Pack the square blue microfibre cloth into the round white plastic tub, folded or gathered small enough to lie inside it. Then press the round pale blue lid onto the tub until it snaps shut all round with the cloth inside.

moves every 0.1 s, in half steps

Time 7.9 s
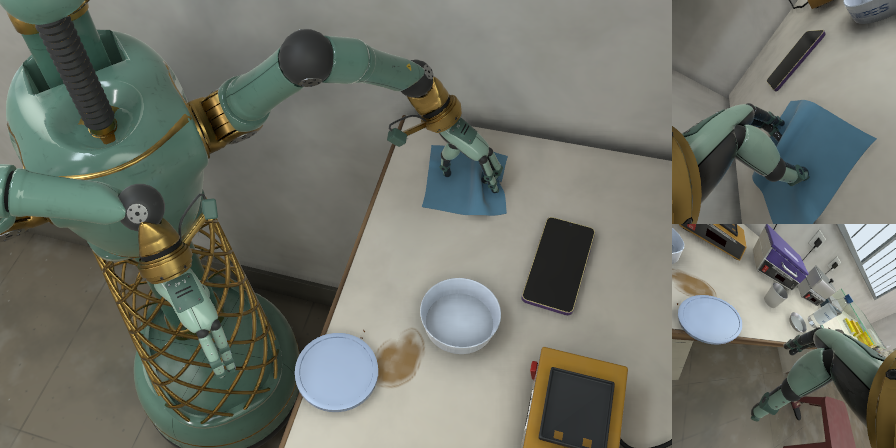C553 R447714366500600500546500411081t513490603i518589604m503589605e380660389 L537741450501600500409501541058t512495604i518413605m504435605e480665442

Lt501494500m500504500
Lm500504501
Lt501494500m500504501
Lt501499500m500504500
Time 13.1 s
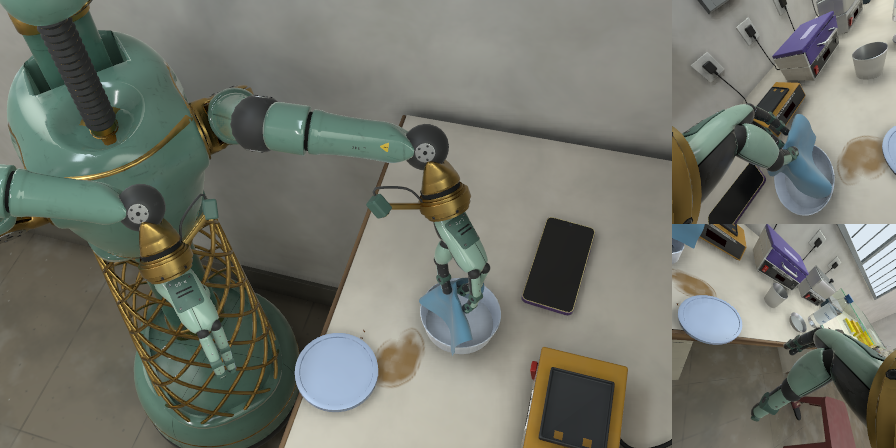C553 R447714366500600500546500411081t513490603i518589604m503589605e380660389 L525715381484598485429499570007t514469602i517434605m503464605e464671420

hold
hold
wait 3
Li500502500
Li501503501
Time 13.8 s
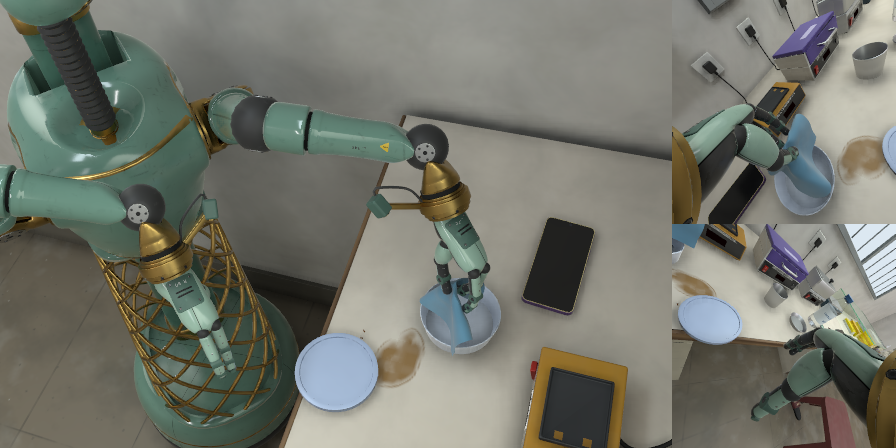C553 R447714366500600500546500411081t513490603i518589604m503589605e380660389 L525715381484598485429499570007t514469602i517434605m503464605e464671420

Li502503501
Li501503501
hold
Lt499497499i500503500
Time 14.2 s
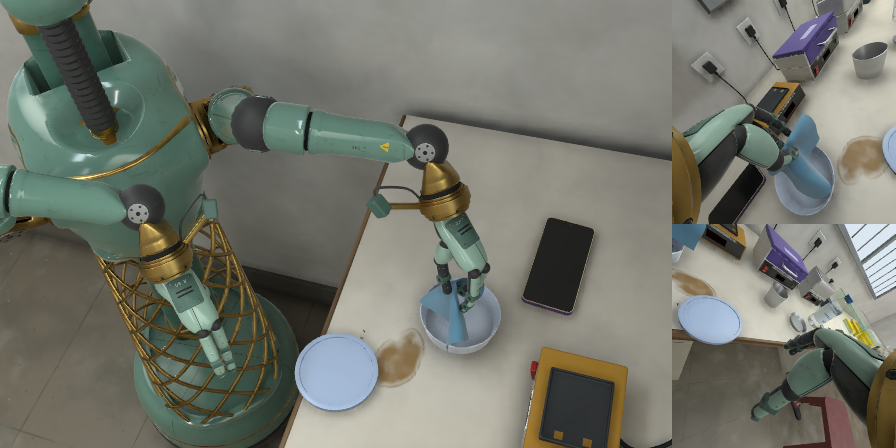C553 R447714366500600500546500411081t513490603i518589604m503589605e380660389 L525715381484598485429499570006t514469602i519437607m503464605e464671420

hold
Li500503500
hold
Li500503500
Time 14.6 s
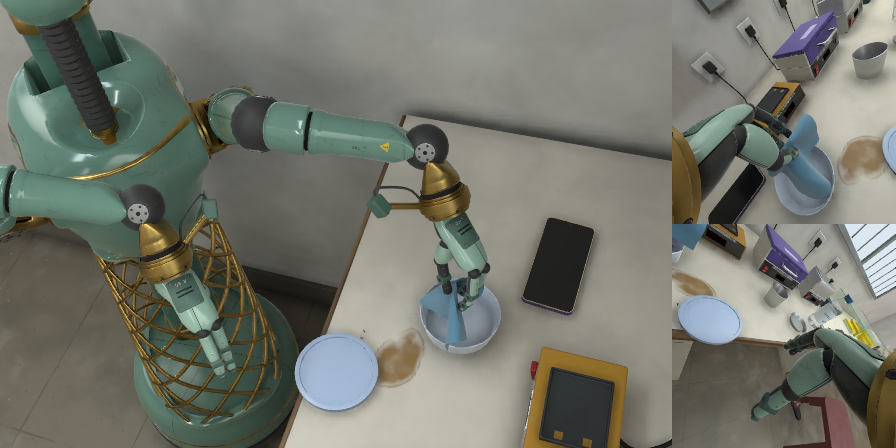C553 R447714366500600500546500411081t513490603i518589604m503589605e380660389 L525715381484598485429499570004t514469602i519440607m503464605e464671420

hold
Li500503500
Li500503500
hold
Li499503500
L494500502i499504500
hold
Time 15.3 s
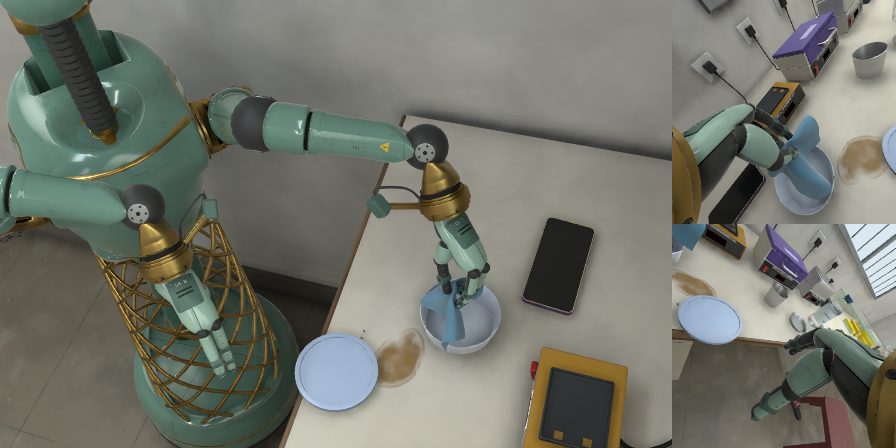C553 R447714366500600500546500411081t513490603i518589604m503589605e380660389 L525715381484598485429499570001t514468602i518446607m503464605e464671420

L496498502i500505499
Li500505499
hold
hold
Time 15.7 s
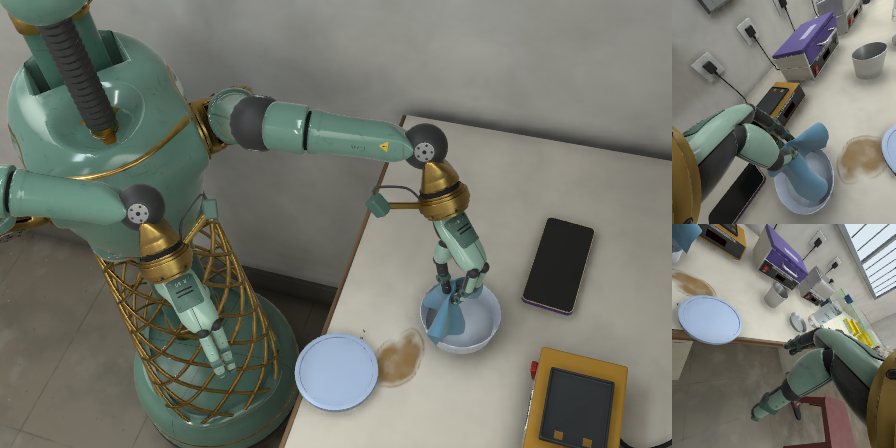C553 R447714366500600500546500411081t513490603i518589604m503589605e380660389 L525715381484598485429499570000t514468602i518451606m503464605e464671420

hold
hold
hold
hold
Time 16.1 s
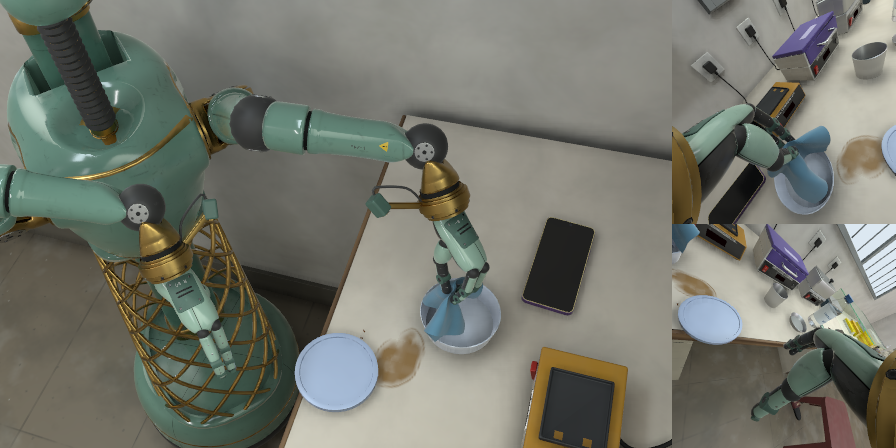C553 R447714366500600500546500411081t513490603i518589604m503589605e380660389 L525715381484598485429499570000t514468602i518452606m503464605e464671420

hold
hold
hold
hold
L496528498
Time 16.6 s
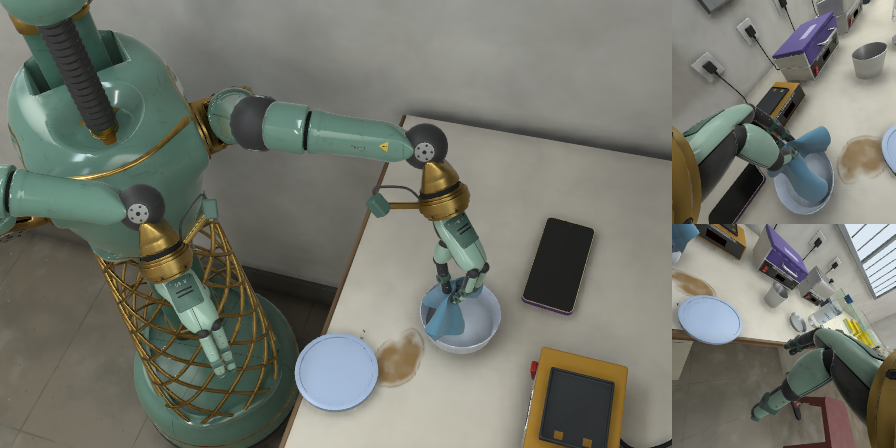C553 R447714366500600500546500411081t513490603i518589604m503589605e380660389 L525716381484598485429499570000t514468602i518452606m503464605e464671420

L496558496
L494568496502500498500
L494566496
L498564498e516520491
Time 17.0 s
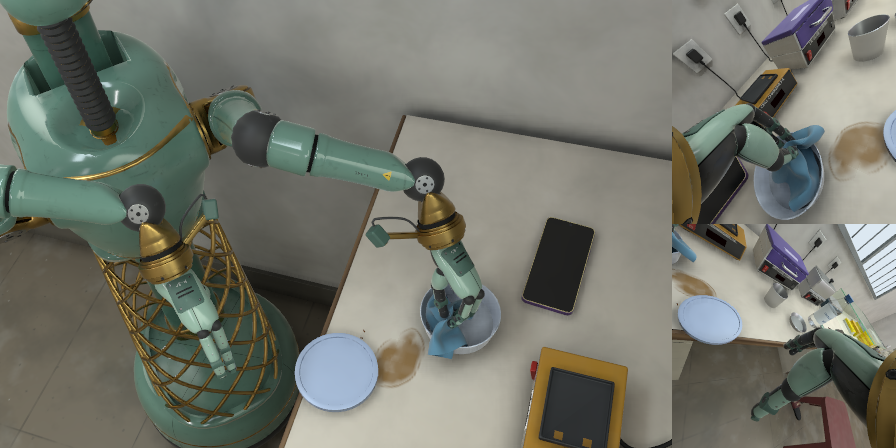C553 R447714366500600500546500411081t513490603i518589604m503589605e380660389 L524729380485598485429499570000t514468602i518452606m503464605e464675417

L504558498
L516540497
L526522499
L530510508
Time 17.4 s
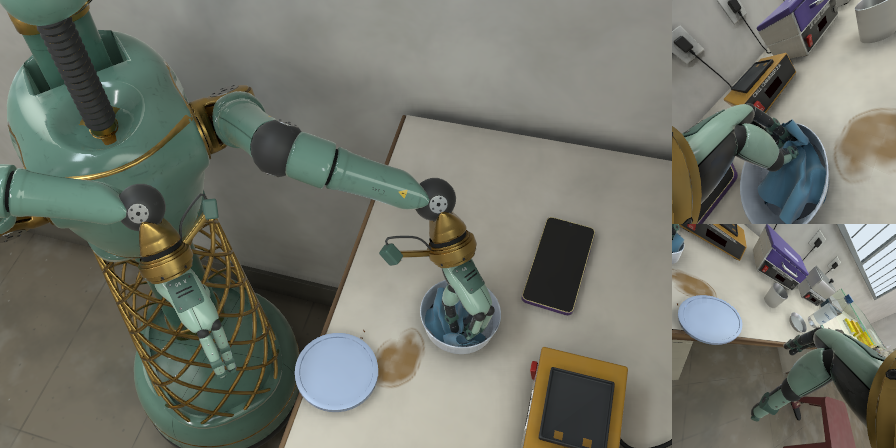C553 R447714366500600500546500411081t513490603i518589604m503589605e380660389 L529739379485598486429499570000t514468602i518452606m503464605e470679416

L531504518500500498500
L522500529
L510498538
L496500538
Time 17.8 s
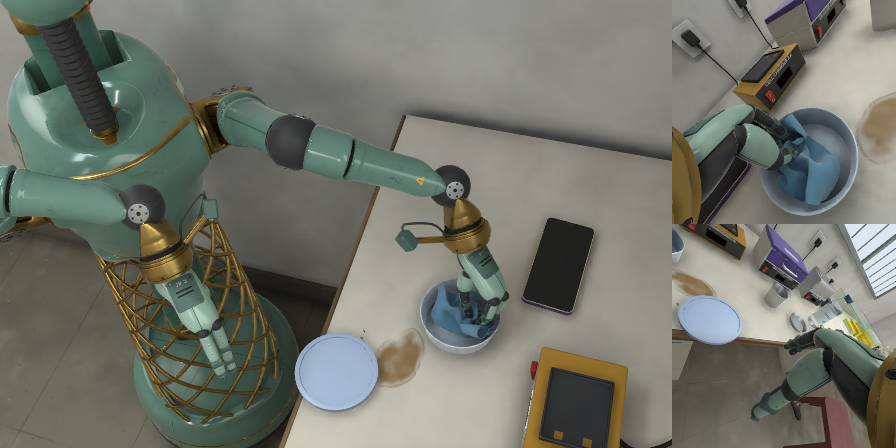C553 R447714366500600500546500411081t513490603i518589604m503589605e380660389 L534739384485598486429500570000t514468602i518452606m503464605e474680419

L484502533
L471502520
L462502504
L459500490
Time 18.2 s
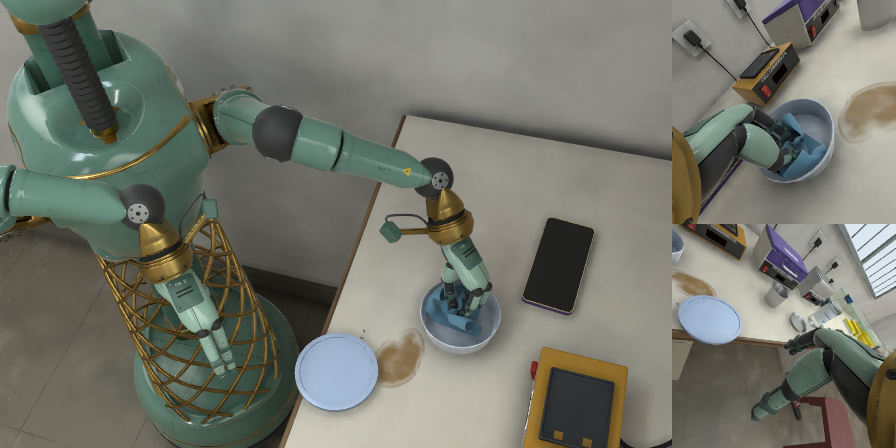C553 R447714366500600500546500411081t513490603i518589604m503589605e380660389 L528740388486598485429500570000t514468602i518452606m503464605e470676419

L465498482
L479500487
L492500496
hold
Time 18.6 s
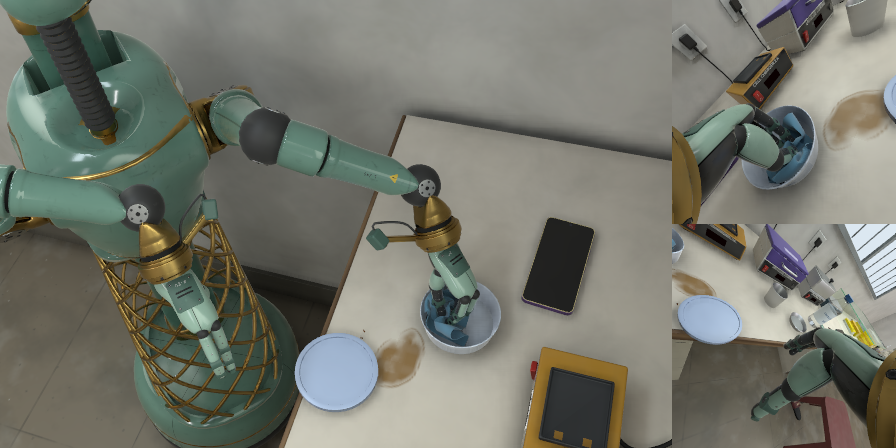C553 R447714366500600500546500411081t513490603i518589604m503589605e380660389 L524739386485598486429500570000t514468602i518452606m503464605e467675418

hold
L480500499
L464502498
L460502496
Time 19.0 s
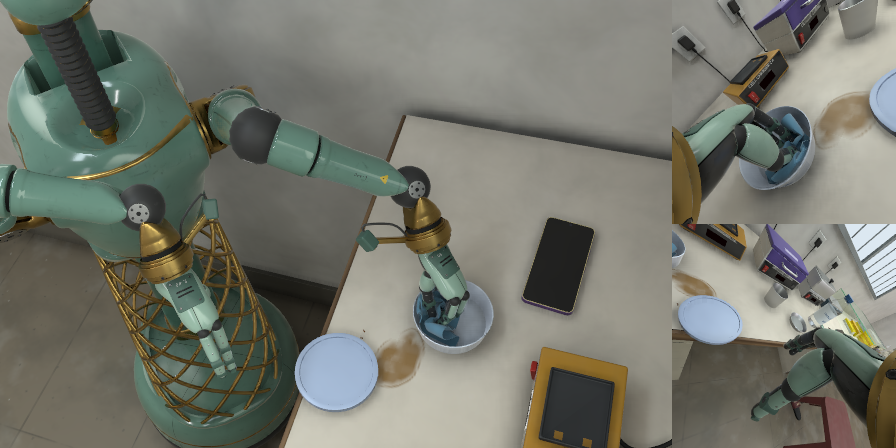C553 R447714366500600500546500411081t513490603i518589604m503589605e380660389 L520740385486598485429500570000t514468602i518452606m503464605e464674417

L462500494
L464500494
L468500496e484490503
L490500501e507490512
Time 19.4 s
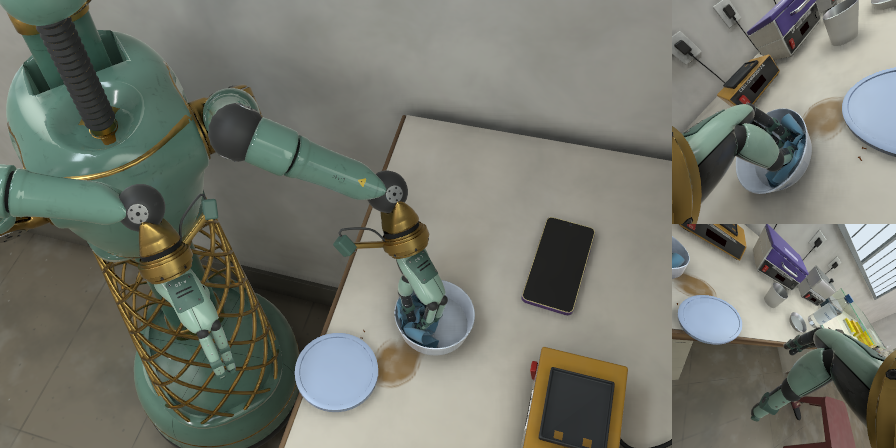C553 R447714366500600500546500411081t513490603i518589604m503589605e380660389 L513740384486598486429500570000t514468602i518452606m503464605e458672417

L516498505e526500509
L528498507
L526498505
L516498503
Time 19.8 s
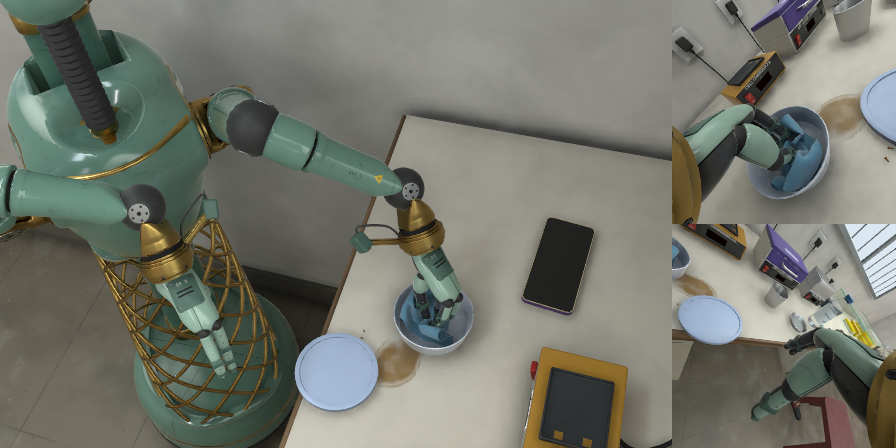C553 R447714366500600500547500411081t513490603i518589604m503589605e380660389 L519740385485598486429499570000t514468602i518452606m503464605e463672418

hold
hold
hold
hold
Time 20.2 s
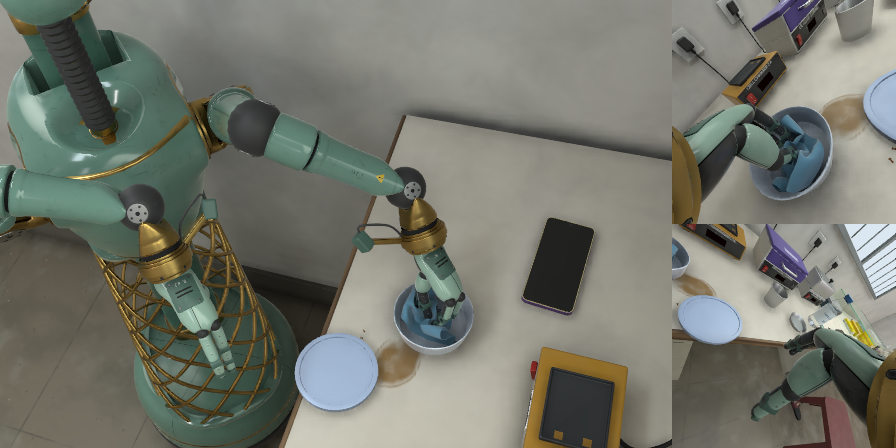C553 R447714366500600500546500411081t513490603i518589604m503589605e380660389 L519739385485598486429500570000t514468602i518452606m503464605e463672418

R504508502493490490500t500504501i500496501m500496500 Lt498505502i500496499m500490500
R508516504487480479500t500512501i500488501m500488500 Lt498512503i500491500m501479500
R508518506485476477500t500511501i500488501m500488500 L496500502t497514503m501477500
R506520506485474477500t500513500i500488500m500488500 Lt499508501i500494500m501485500
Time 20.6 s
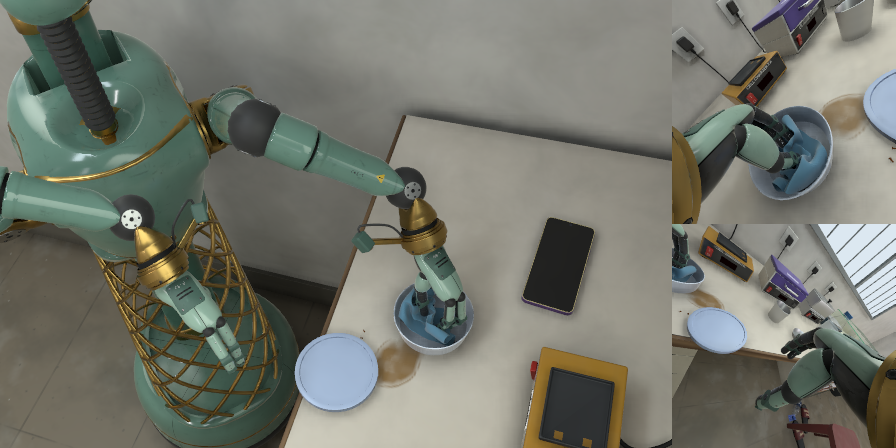C553 R449717366515599491558484420065t513500605i518577606m503579605e377659390 L519740385485598486429500570021t512479605i518444606m504444605e463672418

R508520504485474477500t500511500i500490500m500488500 Lt500502500m500495501
R508520504487476477500t500512500i500489500m500488500 L498494500m499501501
R508522504487476477500t500502500i500500499m500498500 L502470502t500499500
R506522504487474477500t500511499i500494499m500497499 L504444504t500499500
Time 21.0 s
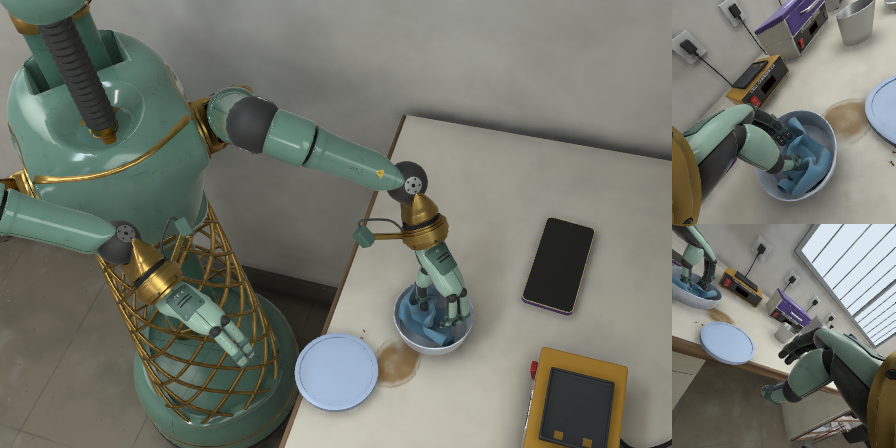C553 R452722367533593486568466435046t513510605i518569605m503569605e374660387 L520735385485598486429500570023t512479605i518443605m503443606e463671419

R508520504485474477500t500502500i500496500m500496500 L513436509
R510518503485476475500t500504500m500495500 L525440513
R512518505485476475500i500499500m500498500 L547454522
R512518505485474477500t501515497i500491498m500496499 L570470528498498500500
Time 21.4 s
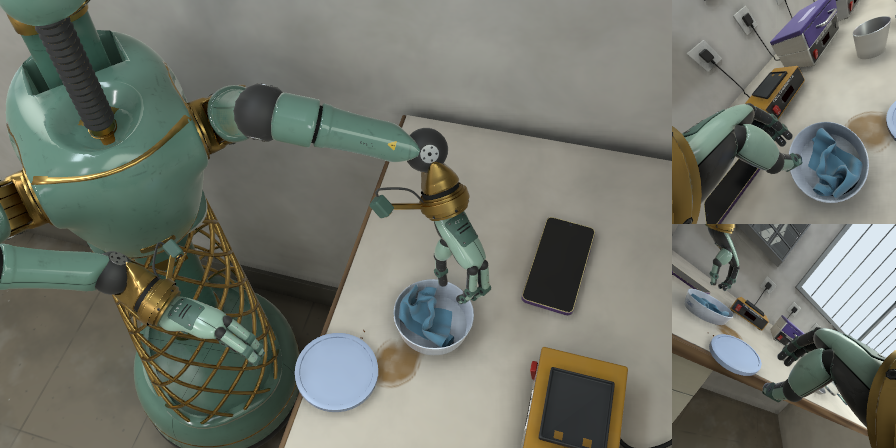C553 R456726367552584484570447453037t513515605i518564605m503565605e371671373 L528723388485598486429499570022t512478605i518443605m503443606e466669422

R512518503485474477500t500501500i500499500m500498500 L582480530
R510520503485476477500t501509498i500493499m500496499 L580484528498498500500
R508520502485476475500t499494501i500504501m500500501 L547492520
R508520502485474475500
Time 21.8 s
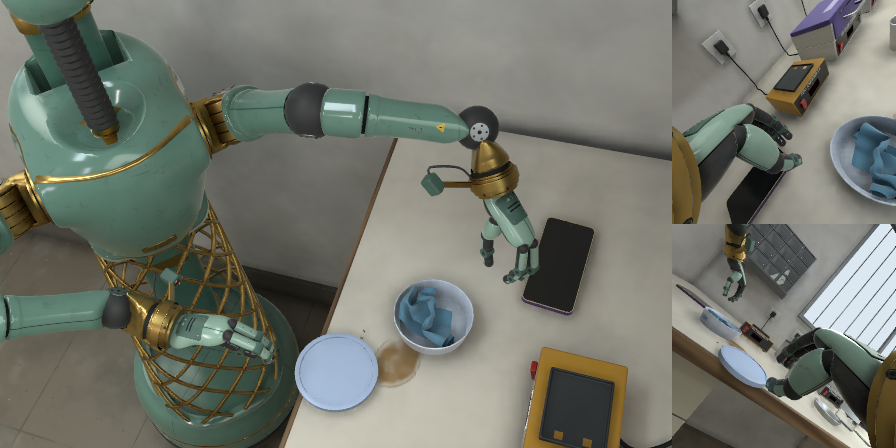C553 R459730368569571487566430473028t513520604i518560605m503562605e368686364 L542721393484598485428499570022t512478605i518443605m503443606e480675428

R506520502485474477500i500504501
R508520502485474477500m500501500
R510520501487474475500
R510518501487476477500e492578494 L500500502e506508500
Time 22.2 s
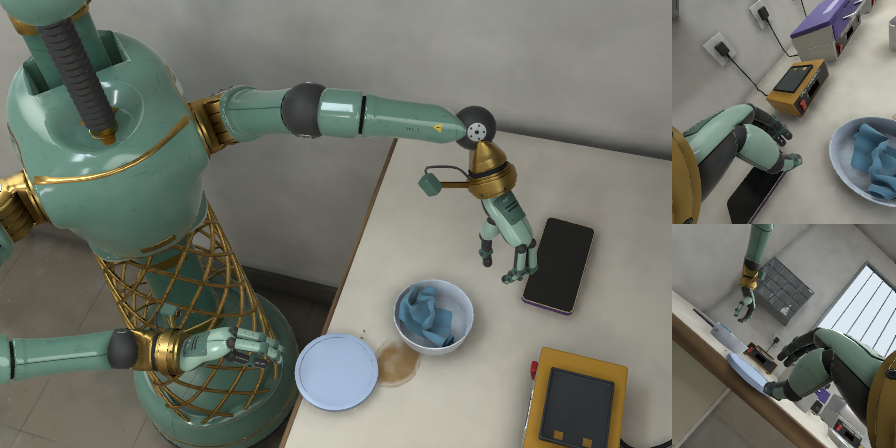C553 R462734368583556495556417493035t512516604i518563606m503563605e365703360 L542721393485598484428500569022t512478605i518443605m503443606e480675428

R504512502491486486500e496548498 Le506506500
R498504502496496496500e500514500
hold
hold
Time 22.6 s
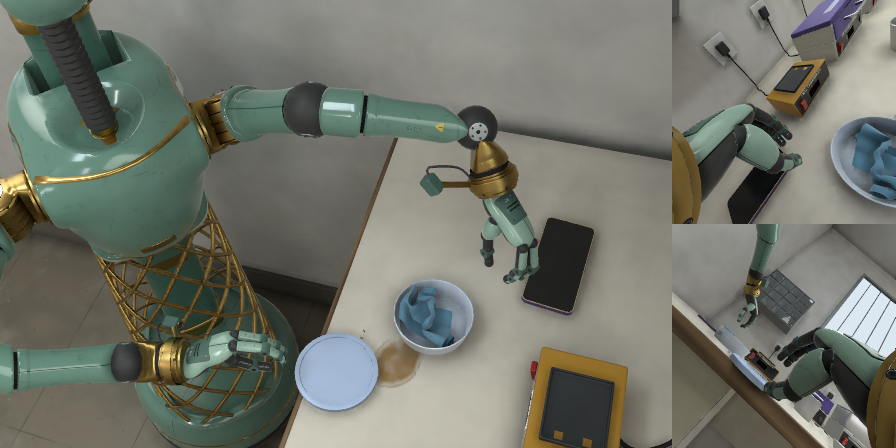C553 R462735368585553496553415498035t512516604i518563606m503563605e365709359 L542721393485598484428500569022t512478605i518443605m503443606e480675428

R498498502
hold
R498498504
R496498504
hold
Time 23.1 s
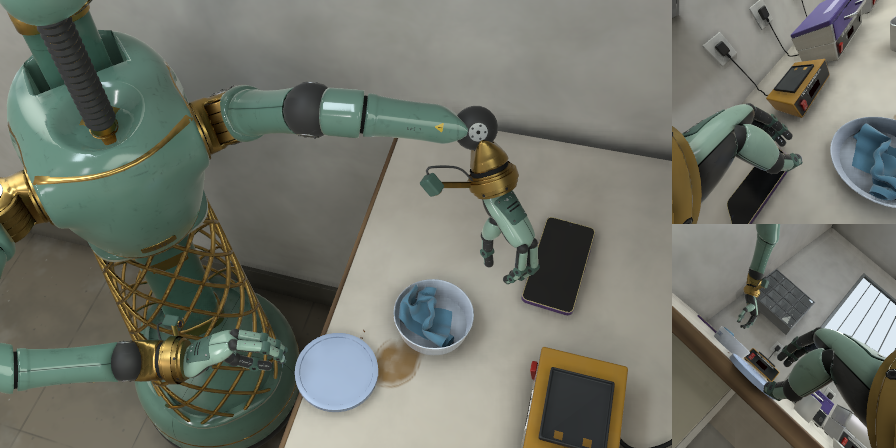C553 R462735368585553496553415498035t512516604i518563606m503563605e365709359 L542721393485598484428500569022t512478605i518443605m503443606e480675428

hold
hold
R506510502
R514524501
R518530501
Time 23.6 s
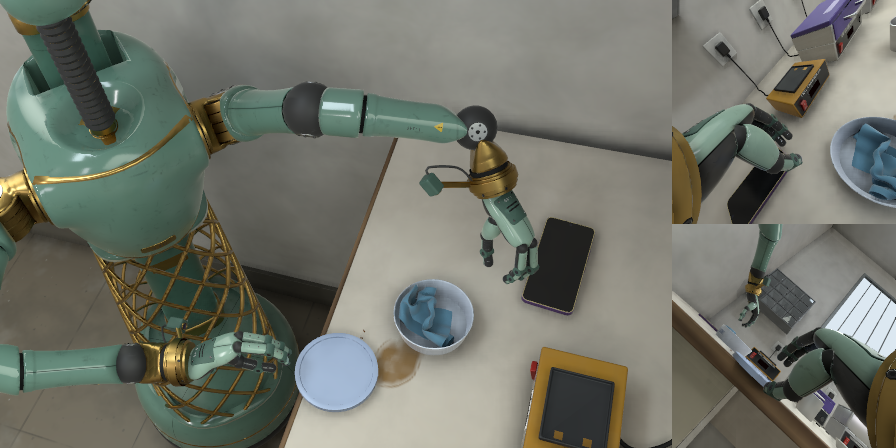C553 R464738368585553496553415498035t512516604i518563606m503563605e367711360 L542721393485598484428500569022t512478605i518443605m503443606e480675428

R520528501
R520520501
R520512501
R520504501
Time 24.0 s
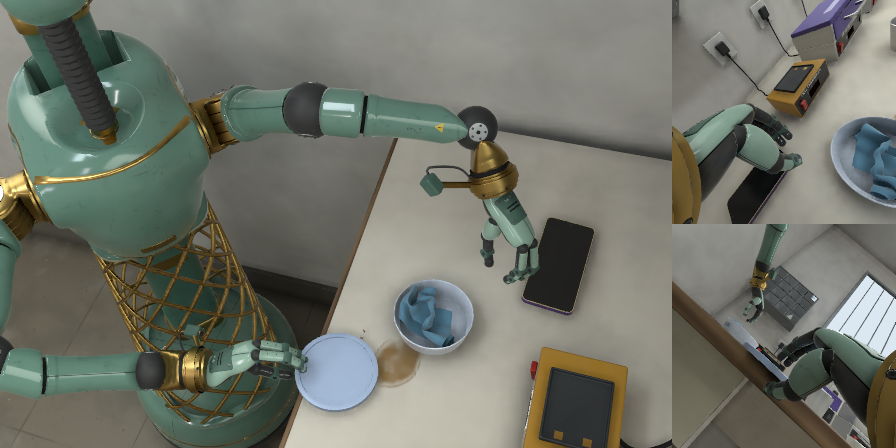C553 R469743368585553496553415498035t512516604i518563606m503563605e372714360 L542721393485598484428500569022t512478605i518443605m503443606e480675428

R518500501
R510498501
hold
hold
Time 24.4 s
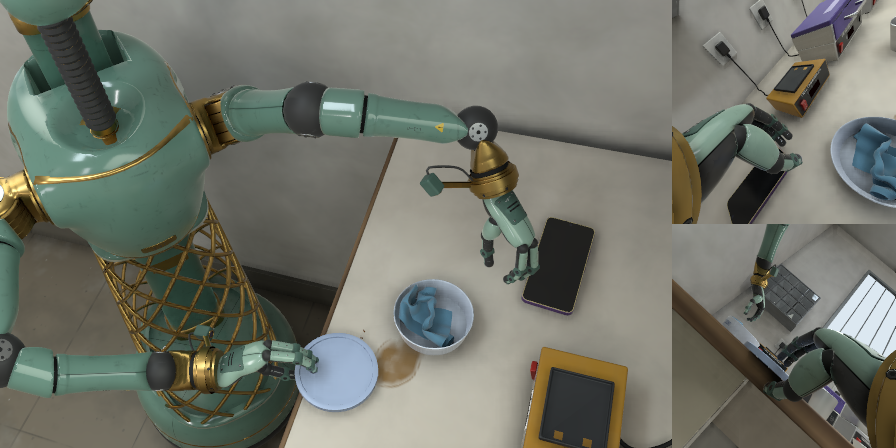C553 R472743368585553496553415498035t512516604i518563606m503563605e375715361 L542721393485598484428500569022t512478605i518443605m503443606e480675428

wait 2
Rt500505500i500495500m500496500
Ri500494500m500495500
Rt500505500i500494500m500495500
R496500502t500505500i500494500m500495500
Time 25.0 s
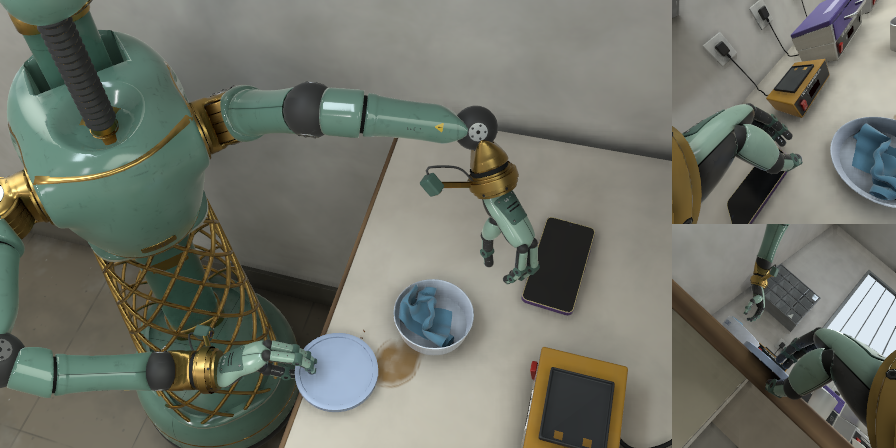C553 R472743368585553496553415498026t512520604i518558606m503559605e375715361 L542721393485598484428500569022t512478605i518443605m503443606e480675428

Rt500504500i500494500m500495500
Rt500504500i500494500m500495500
Rt500504500i500494500m500495500
Rt500504500i500499500m500495500
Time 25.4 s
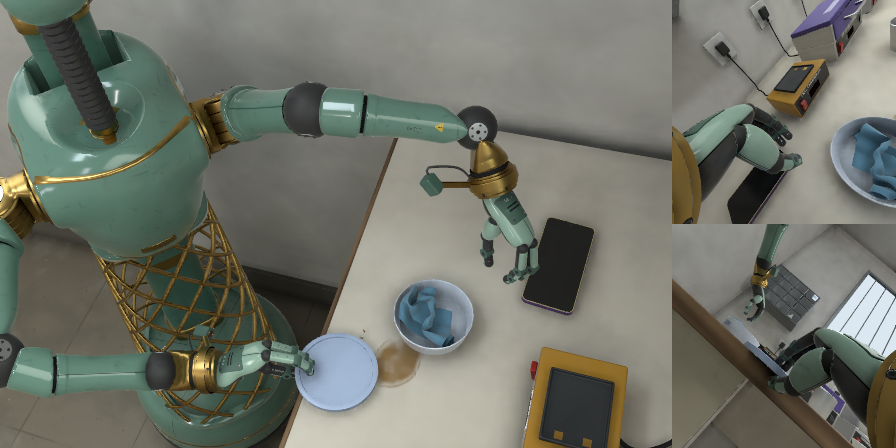C553 R472743368585553496553415498016t513525605i518552606m503553605e375715361 L542721393485598484428500569022t512478605i518443605m503443606e480675428

Rt500505500m500495500
Rt500505500i500500499m500499500
Rt500501500i500497499m500498499
Rt501514495i499488496m500494497
R498496502t503526487i499479491m500488494
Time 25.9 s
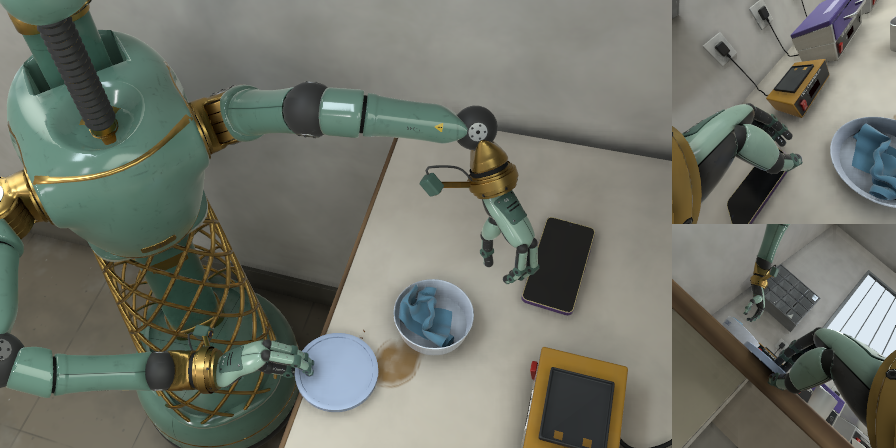C553 R472743368585553496553415498011t513528605i518551605m503552606e375715361 L542721393485598484428500569022t512478605i518443605m503443606e480675428

R500482500t505535480i499475488m501485493
R502466500t505533481i500476488m501485493
R504458502
R508452504500500500500t505530482e506476500
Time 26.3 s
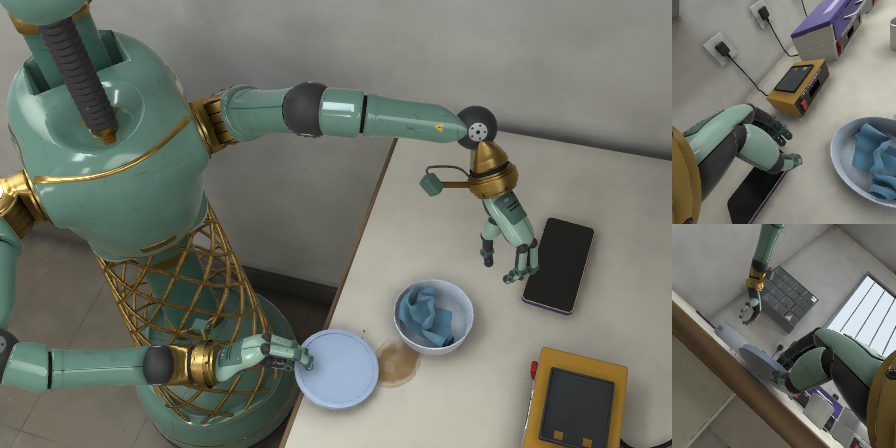C553 R473737368585553496553415498004t513532603i517549605m504550605e375711361 L542721393485598484428500569022t512478605i518443605m503443606e480675428

R514440505500500498500t505529483e510478499
R522432507500500494500e518468505
R529430513500500494500t504526485i499475487m501486493e528466509
R537432518500498494500e535472512
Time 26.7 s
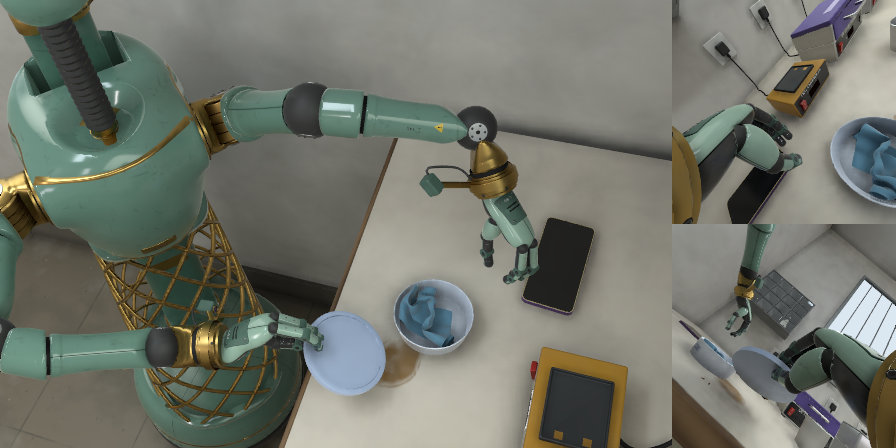C553 R479723369586551496551414498003t513535602i517550605m503550605e378703362 L542721393485598484428500569022t512478605i518443605m503443606e480675428

R552446527500498494500
R564464537500498494500
R572486542500498494500
R577502546500498494500
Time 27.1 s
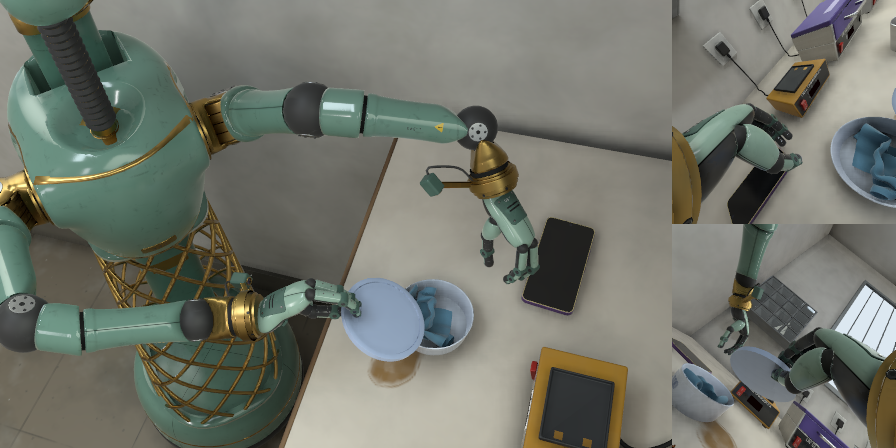C553 R491715375588548498548412499003t513534602i518550605m504550605e391700367 L542721393485598484428500569022t512478605i518443605m503443606e480675428

R579508550500498496500
R573508550500498496500
R542504534
hold
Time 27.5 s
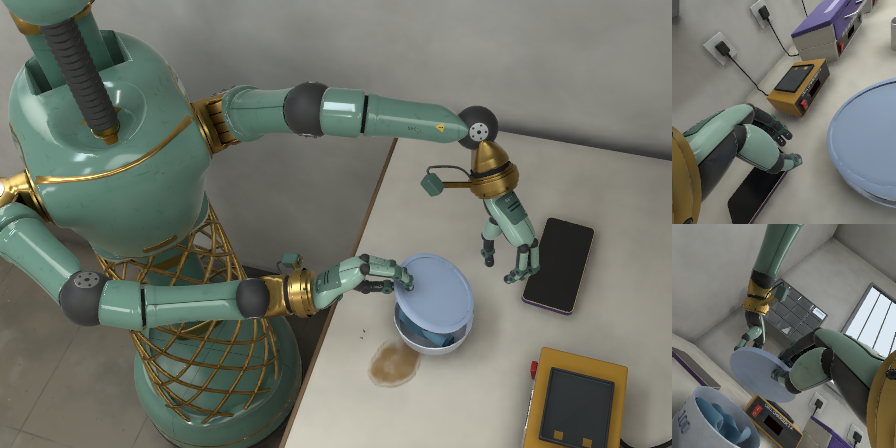C553 R508716385589546499546411500003t513534602i518550605m504550605e405706378 L542721393485598484428500569022t512478605i518443605m503443606e480674428

hold
R492500500t503525486m500486492
R494502502
R492514506
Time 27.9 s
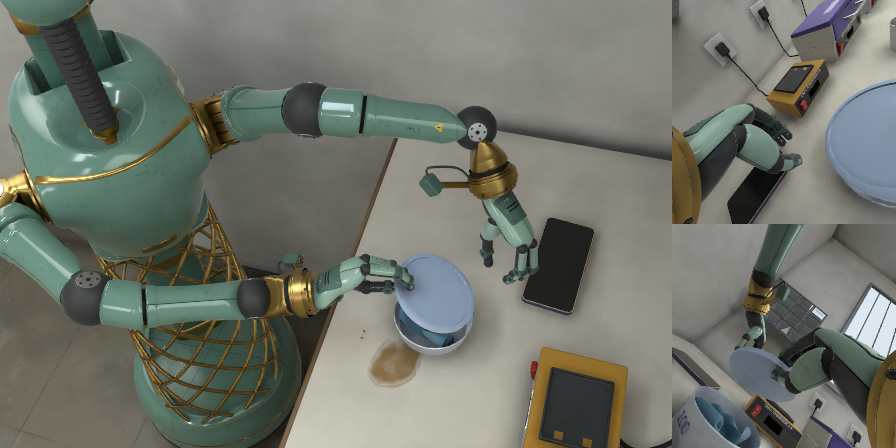C553 R508716385589545499545411500003t513534602i518549605m506550605e406706378 L542721393485598484428500569022t512478605i518443605m503443606e480675428

R486524507
R484528505
R484528503
R484528503500500506500m498485491
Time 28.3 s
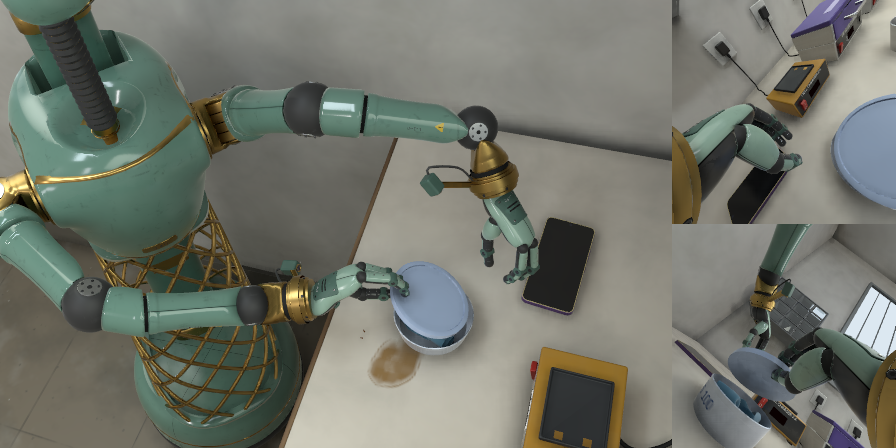C553 R507723385589545499545411500003t513534602i518549605m506550605e404709377 L542721393485598484428500569022t512478605i518443605m503443606e480675428

R484526503501500512500
R486522503501500514500
R488518503499500514500
R490518503499500514500
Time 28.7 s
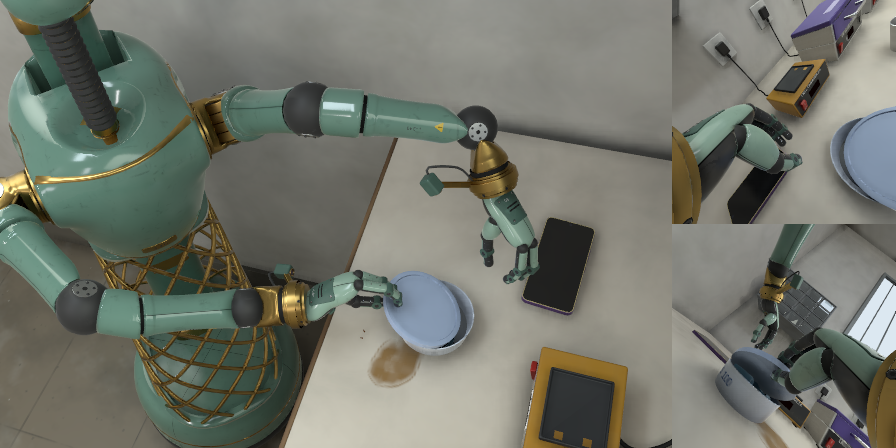C553 R504728385584554499554416500003t513533602i518549605m505549605e403707376 L542721393485598484428500569022t512478605i518443605m503443606e480675428

R492520502501500514500e502504502
R496520504501500512500t504529484m499487493
R496518504501500510500t504531483i499479489m499488494
R498514502500500508500
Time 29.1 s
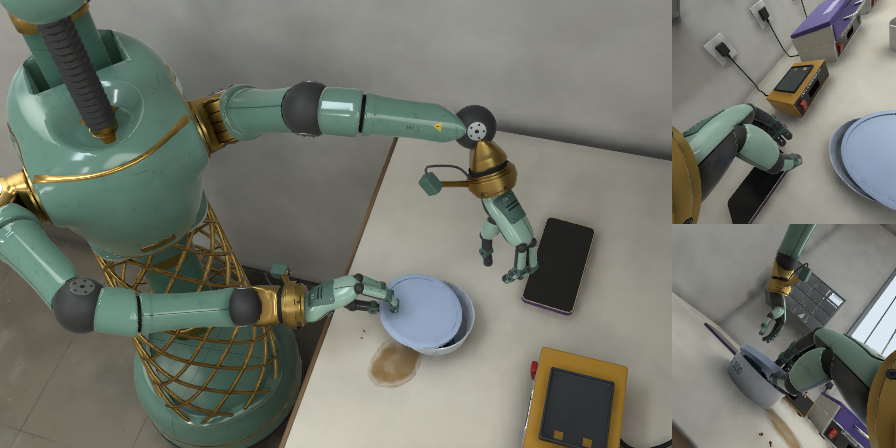C553 R503731386580559499559420499006t512529604i517547604m502549604e403707376 L542721393485598484428500569022t512478605i518443605m503443606e480675428

hold
hold
R500506500t504526488i500484492m502491496 L495524474496504506500t500495500i500503500m500505500
R498504500500500506500t501509497i500494498m501497499 L491548450491508513500t500494500i500504500m500506500
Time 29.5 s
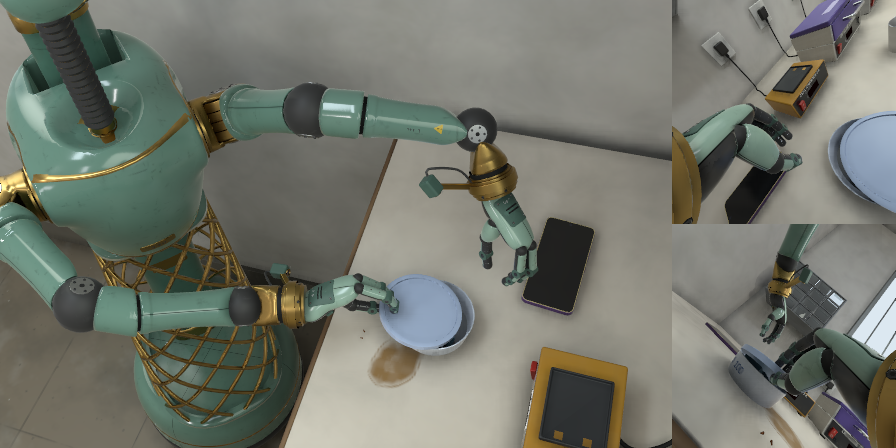C553 R503731386580560499560420499006t512529604i517547604m502549604e403707376 L541723391483597483429499570021t512477605i518444605m503444606e481677427

R498508500t500499500i500501500m500501500 L490552456491508511500t500494500i500504500m500506500
R492510500t500498500i500502500m499502500 L485544473494504506500t500494500i500504500m500506500
R480508499t500498499i500503500m499504500 L479538489i500504500
R470500498t500498499i500504500m499504500 L480534499i500504500
